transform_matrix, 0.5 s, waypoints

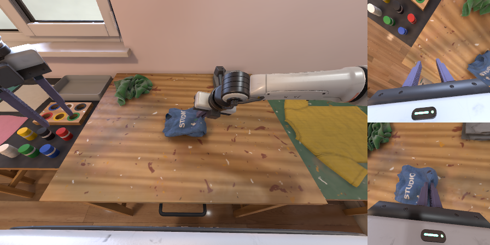R 530 -64 892, 46 20 -86, 1 -97 -23, 7. L 392 364 1030, 0 0 -100, 71 -70 0, 49. Base. Camera 146 1 1307, 63 1 -77, 1 -100 0
right matrix: 0.887 0.007 0.461 0.530 -0.098 -0.974 0.204 -0.064 0.450 -0.226 -0.864 0.892; gripper: 0.007
left matrix: 0.702 0.712 -0.003 0.392 0.712 -0.702 -0.002 0.364 -0.003 -0.001 -1.000 1.030; gripper: 0.049
base: 0.000 0.000 0.000

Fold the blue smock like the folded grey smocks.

right matrix: 0.887 0.008 0.461 0.530 -0.097 -0.974 0.203 -0.108 0.451 -0.225 -0.864 0.856; gripper: 0.004
